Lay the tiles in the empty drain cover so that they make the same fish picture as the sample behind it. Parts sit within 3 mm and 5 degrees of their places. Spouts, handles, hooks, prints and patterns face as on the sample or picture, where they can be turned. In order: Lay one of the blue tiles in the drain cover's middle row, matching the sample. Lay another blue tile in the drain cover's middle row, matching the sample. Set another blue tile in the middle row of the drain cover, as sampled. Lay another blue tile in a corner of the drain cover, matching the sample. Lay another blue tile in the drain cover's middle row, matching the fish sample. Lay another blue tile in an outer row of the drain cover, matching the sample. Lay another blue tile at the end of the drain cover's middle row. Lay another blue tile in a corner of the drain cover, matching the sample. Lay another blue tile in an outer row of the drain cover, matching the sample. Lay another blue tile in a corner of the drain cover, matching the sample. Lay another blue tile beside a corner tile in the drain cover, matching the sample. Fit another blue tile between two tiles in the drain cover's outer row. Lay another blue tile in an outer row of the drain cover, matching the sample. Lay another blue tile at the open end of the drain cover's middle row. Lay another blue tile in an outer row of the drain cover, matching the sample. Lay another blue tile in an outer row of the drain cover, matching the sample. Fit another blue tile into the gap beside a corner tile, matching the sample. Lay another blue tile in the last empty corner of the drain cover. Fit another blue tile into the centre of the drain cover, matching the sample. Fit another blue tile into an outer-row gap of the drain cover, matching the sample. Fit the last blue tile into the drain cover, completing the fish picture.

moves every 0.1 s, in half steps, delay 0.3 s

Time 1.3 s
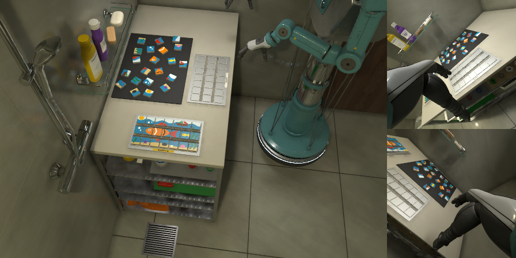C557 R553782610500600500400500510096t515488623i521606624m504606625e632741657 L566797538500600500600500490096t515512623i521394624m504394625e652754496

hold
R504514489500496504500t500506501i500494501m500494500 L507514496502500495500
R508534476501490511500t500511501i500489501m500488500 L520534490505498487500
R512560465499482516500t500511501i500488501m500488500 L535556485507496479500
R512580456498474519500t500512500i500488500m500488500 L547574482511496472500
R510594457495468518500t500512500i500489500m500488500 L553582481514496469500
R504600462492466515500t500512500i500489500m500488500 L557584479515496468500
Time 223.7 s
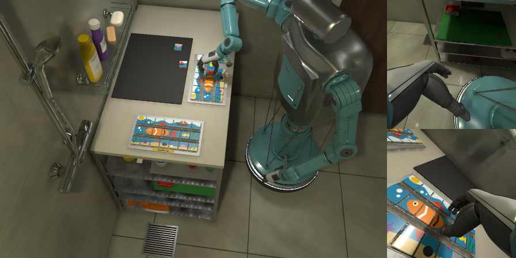C557 R516839556500600500403500523044t515517625i521576625m504576625e543765619 L605936461523575562581450530096t515512623i521394624m504394625e663835445

R469500522500540500500
R469500522500538500500
R468500520500538500500
R468500520501538502500e487496478
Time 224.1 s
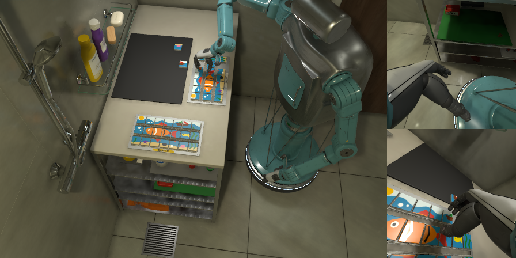C557 R509837561500600500413500550044t515517625i521576625m504576625e541764617 L605936461523575562581450530096t515512623i521394624m504394625e662835445

R468500520501540502500
R468500520500540500500
R469500522500538500500
R469500522500538500500
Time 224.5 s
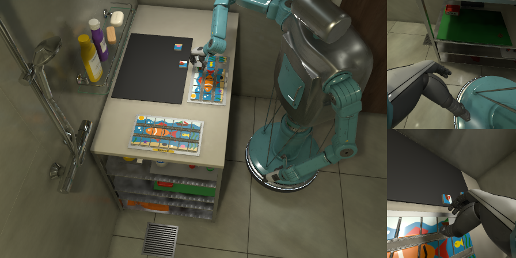C557 R502837565500600500431500572044t515517625i521576625m504576625e539764614 L605936461523575562581450530096t515512623i521394624m504394625e662835445

R469500522502538499500
R468500520502538499500
R468500520501540502500
R468500520501540502500
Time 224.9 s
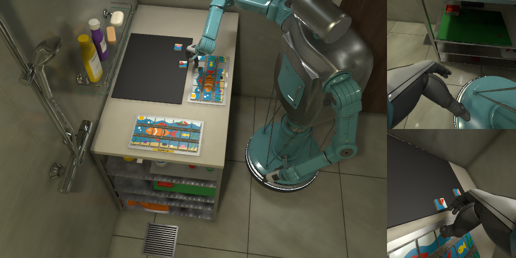C557 R496837570500600500454501589044t515517625i521576625m504576625e537765610 L605936461523575562581450530096t515512623i521394624m504394625e662835445

R469504522500538500500
R468510520500538500500e489506472
R473522518500536500500e487510469
R481530511501532502500
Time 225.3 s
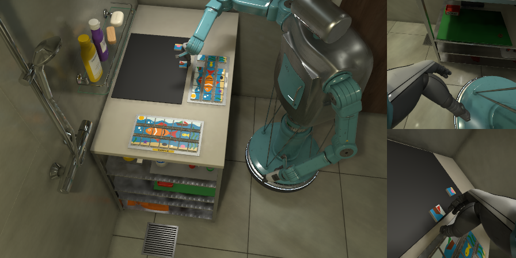C557 R489837574500600500481500598044t515517625i521576625m504576625e535767605 L605936461523575562581450530096t515512623i521394624m504394625e662835445

R490524507501520502500
hold
hold
hold
